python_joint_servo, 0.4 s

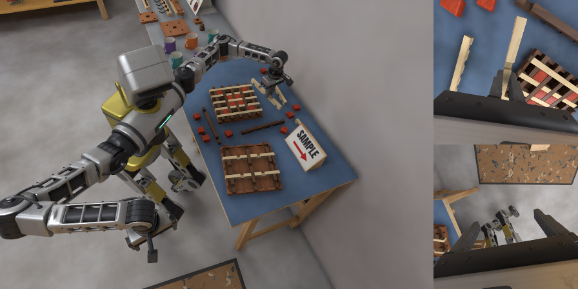R joints 2 115 14 121 -60 90 -117, 314 -345 192, 0 0 -100, -50 -86 0, 110. L joints 89 89 -82 94 -88 97 -24, 357 513 86, -1 -2 -100, -48 -88 2, 13. Torso joints 344. Base. Camera 548 -437 983, -25 50 -83, 87 49 3
right.servo_j([0.036, 2.015, 0.242, 2.105, -1.046, 1.570, -2.034])
right.gripper.move(0.110)
left.servo_j([1.554, 1.561, -1.434, 1.640, -1.543, 1.699, -0.419])
left.gripper.move(0.013)
torso.move(0.344)
base.move(0.000, 0.000, 0.000)

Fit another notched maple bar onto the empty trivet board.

left.servo_j([1.531, 1.415, -1.392, 1.799, -1.479, 1.693, 0.206])
left.gripper.move(0.000)
